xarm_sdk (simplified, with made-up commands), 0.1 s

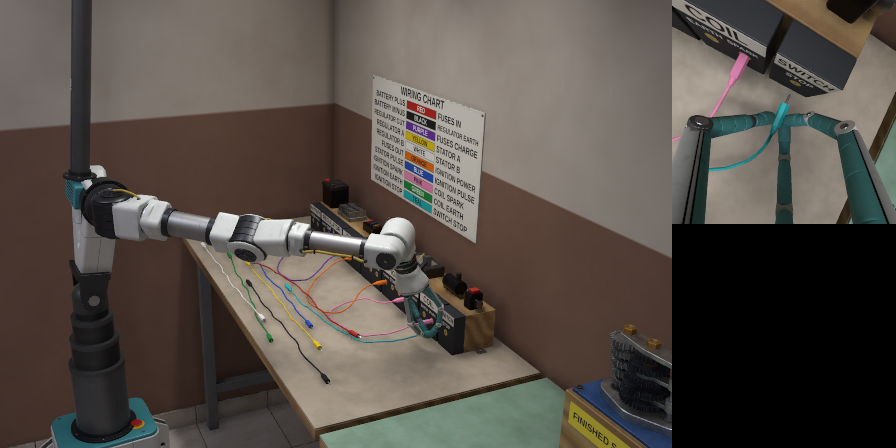R 706 -720 63, 33 -5 -94, -12 -99 0, 5, tips 0 -19 198, 6 1 199, -1 2 199. Base. Camera -322 -2151 997, 44 83 -34, 88 -47 0
arm.set_servo_cartesian([706.0, -719.8, 63.2, 179.7, -19.5, -6.9])
arm.set_gripper_position(24)
arm.move_thumb(0.0, -18.5, 197.8)
arm.move_index(6.0, 1.1, 199.5)
arm.move_middle(-1.4, 1.5, 198.8)
base.move(0.0, 0.0, 0.0)

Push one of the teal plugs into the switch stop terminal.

arm.set_servo_cartesian([715.2, -721.3, 59.5, 179.7, -21.0, -8.4])
arm.set_gripper_position(98)
arm.move_thumb(0.0, -2.9, 192.8)
arm.move_index(-19.0, -10.9, 187.4)
arm.move_middle(20.6, -11.5, 186.8)
